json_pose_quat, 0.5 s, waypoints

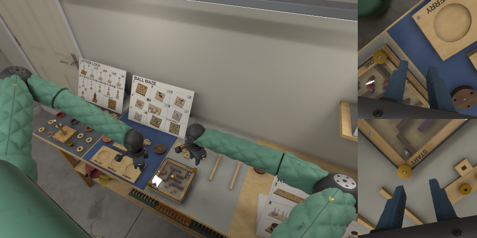R 652 2 107, 0 0 -100, 48 88 0, 34. L 499 218 116, 0 0 -100, 75 66 -1, 27. Base. Camera 148 -209 989, 59 34 -73, 47 -88 -4
{"right": {"position": [0.652, 0.002, 0.107], "rotation": [0.002, -0.246, -0.969, 0.000], "gripper": 0.034}, "left": {"position": [0.499, 0.218, 0.116], "rotation": [0.000, -0.413, -0.911, 0.003], "gripper": 0.027}, "base": [0.000, 0.000, 0.000]}

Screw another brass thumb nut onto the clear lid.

{"right": {"position": [0.683, 0.019, 0.115], "rotation": [-0.001, 0.186, -0.983, 0.001]}, "left": {"position": [0.557, 0.313, 0.139], "rotation": [0.002, -0.254, -0.967, 0.001], "gripper": 0.022}, "base": [0.000, 0.000, -0.001]}
